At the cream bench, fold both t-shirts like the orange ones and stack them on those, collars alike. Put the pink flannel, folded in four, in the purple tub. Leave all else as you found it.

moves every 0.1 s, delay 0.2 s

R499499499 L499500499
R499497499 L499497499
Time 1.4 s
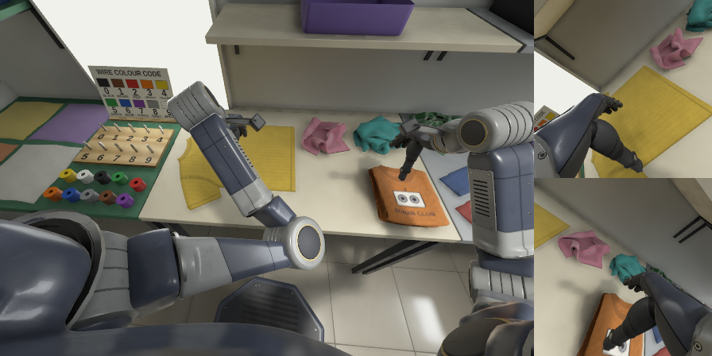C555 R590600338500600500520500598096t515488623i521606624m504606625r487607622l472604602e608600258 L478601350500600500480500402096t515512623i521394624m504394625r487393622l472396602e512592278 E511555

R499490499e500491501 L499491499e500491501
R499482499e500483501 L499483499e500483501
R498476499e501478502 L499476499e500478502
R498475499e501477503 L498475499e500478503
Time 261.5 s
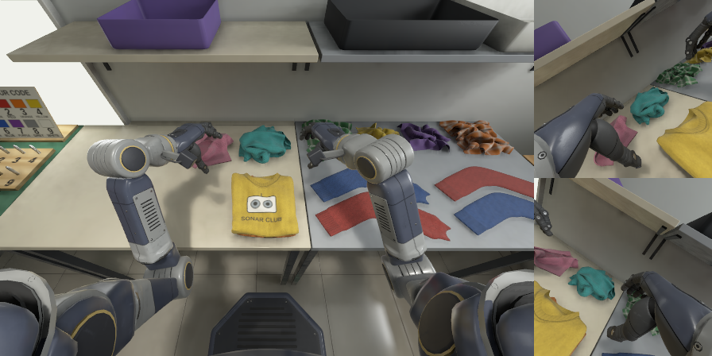C552 R529595350477591533484463591072t515503625i521590625m504590625r487591621l473589609e580619274 L461595349526591531476537410093t515507624i521399626m504399625r488399622l472399604e442625273 E500552

B510501500
B510501500
B509501500
B509501500
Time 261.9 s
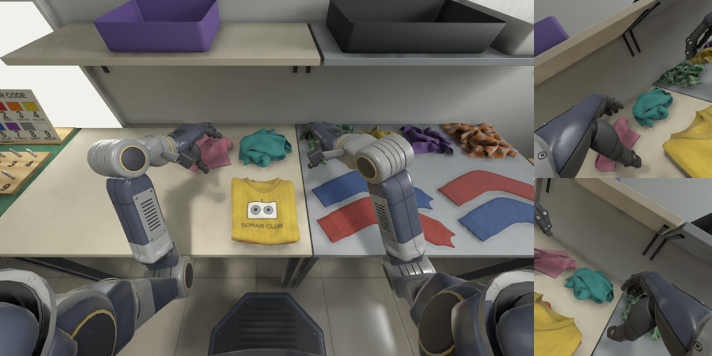C552 R529595350477591533484463591072t515503625i521590625m504590625r487591621l473589609e580619274 L461595349526591531476537410093t515507624i521399626m504399625r488399622l472399604e442625273 E500552

B509501500
B508501501
B507501501
B507500500
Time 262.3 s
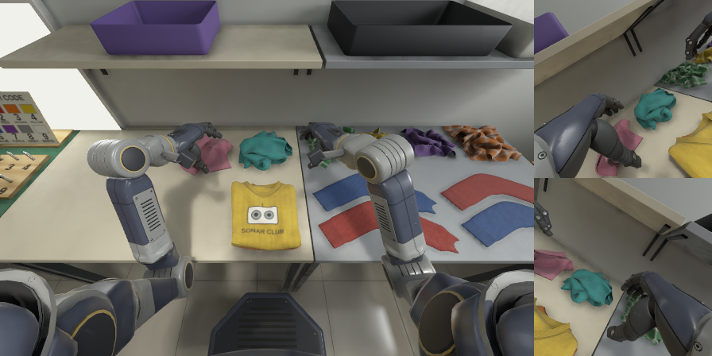C552 R529595350477591533484463591072t515503625i521590625m504590625r487591621l473589609e580619274 L461595349526591531476537410093t515507624i521399626m504399625r488399622l472399604e442625273 E500552

B507500500
B505501500
B504501500
B504500500
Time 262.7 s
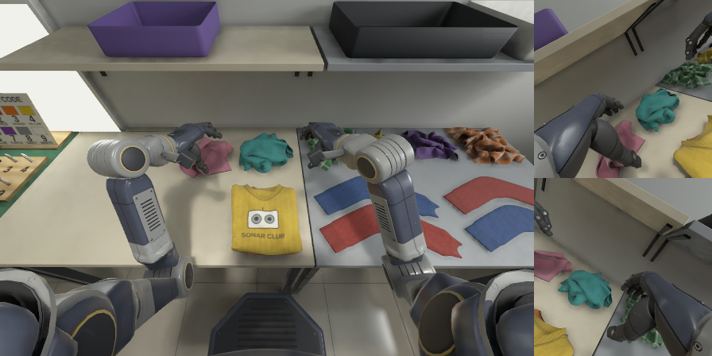C552 R529595350477591533484463591072t515503625i521590625m504590625r487591621l473589609e580619274 L461595349526591531476537410093t515507624i521399626m504399625r488399622l472399604e442625273 E500552

hold
B502500500
hold
hold
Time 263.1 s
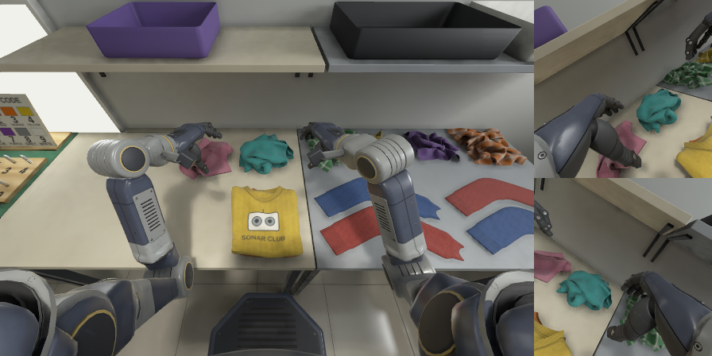C552 R529595350477591533484463591072t515503625i521590625m504590625r487591621l473589609e580619274 L461595349526591531476537410093t515507624i521399626m504399625r488399622l472399604e442625273 E500552

hold
hold
hold
hold
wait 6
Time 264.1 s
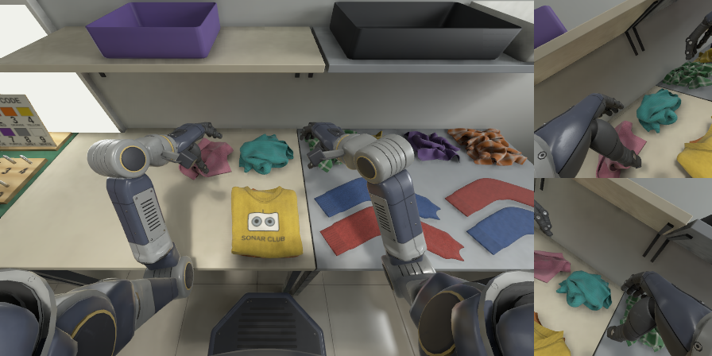C552 R529595350477591533484463591072t515503625i521590625m504590625r487591621l473589609e580619275 L461595349526591531476537410093t515507624i521399626m504399625r488399622l472399604e442625274 E500552

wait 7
R497501503t500498499i500502500m500502500r500502500l499505498
R493502507499501499500t500496499i500505500m500505500r500505500l499507497
R488504511498502498500t500495500m500505500r500505500 L499499498
R485506515498502497500t500497500m500503500r500503500 L497499497
R482508519497502496500t500494500i500506500m500506500r500506500l500507497 L495498496
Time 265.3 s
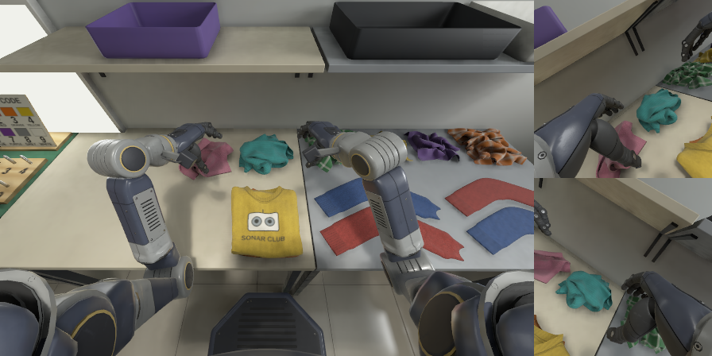C552 R527595352478592533484464592078t515501624i521594625m504594625r487594621l473592608e580618276 L461595349526591531476537410093t515507624i521399626m504399625r488399622l472399604e442625274 E500552

R480510521496503496500t500497500i500503500m500503500r500503500 L494498495
R479510522496504497500t500493500i499504501m500507500r500507500l500507497 L492497494
R479510522497504497500t500497500i500502500m500503500r500503500l499504498 L490497492
R479510522497504497500t500495499i500506499m500506500r500506500l499505497 L489497491
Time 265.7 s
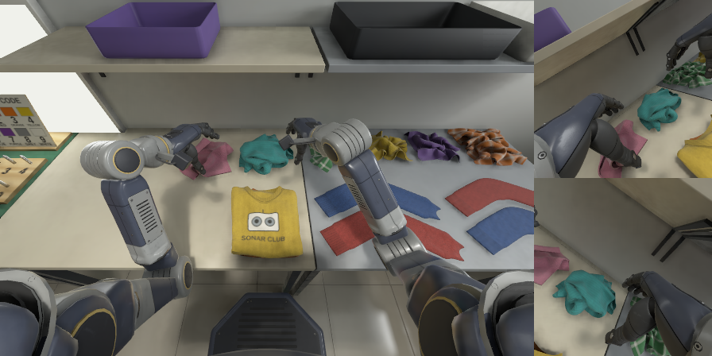C552 R519600361484595528486470594089t515495624i521599625m504599625r487599622l473598606e577613286 L459594347526591531476538410093t515507624i521399626m504399625r488399622l472399604e442625274 E500552

R480511521496504497500 L489497491500501500500
R480511520496504497500t500497499m501504500l500504498 L488496491
R480511520496503497500r500501500 L486496490
R479511522495504497500m500501500e481481520 L481495488500502500500
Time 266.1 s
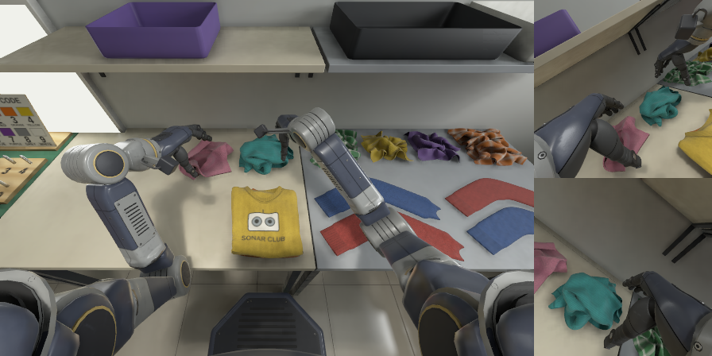C552 R510605371491597522491477597096t515489623i521604625m504605625r487606622l472601604e571608295 L454593344527591531476538411093t515507624i521399626m504399625r488399622l472399604e441625273 E500552

R478511523494505497500e478478521 L476494485500503500500
R478511523494505497500 L472493483500504500500
R480512521495505497500 L470493482500505500500e481495506
R486514515496504498500 L471493483500505500500e476494503
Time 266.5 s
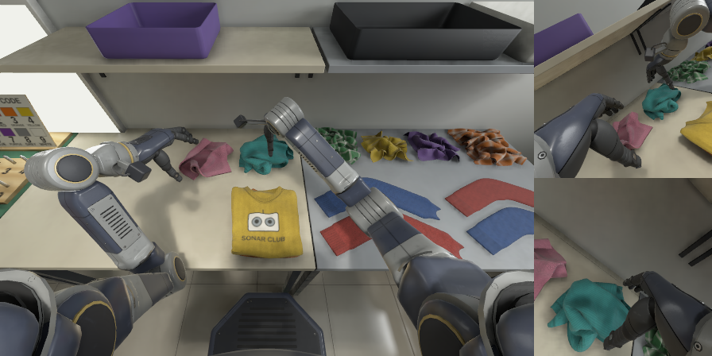C552 R501611381497599514496486599096t515488623i521605625m504606625r487607622l472604602e562600304 L445591338528591530473538411093t515507624i521399626m504399625r488399622l472399604e438624274 E500552

R493517508497502499500 L475494485500504500500e476495499
R498522503 L480495488500503501500e479495497
R500526500499500500500 L484496490499502501500e482496496
R501527499 L487497492500502500500e486497496
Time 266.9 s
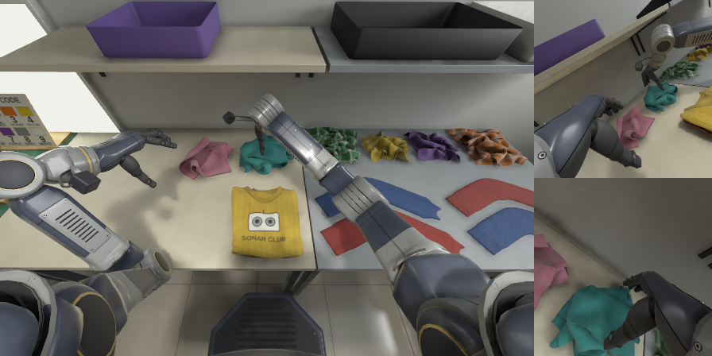C552 R496617387500600508500492600096t515488623i521605625m504606625r487607622l472604602e553594308 L433588332530591529467538413093t515507624i521399626m504399625r488399622l472399604e429622275 E500552

R501525499 L490498494e490498496
R501521499 L494498496500501500500e492498496
R501515499 L497499498e493499497
R501507498 Le496500498
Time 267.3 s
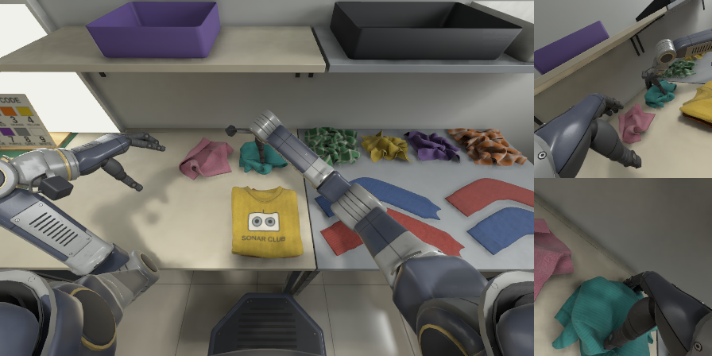C552 R496629387500600507500493600096t515488623i521605625m504606625r487607622l472604602e553598305 L427587329530591528465538414093t515507624i521399626m504399625r488399622l472399604e422621273 E500552

R501502499
R501500499t501499500 L501499499
hold
hold
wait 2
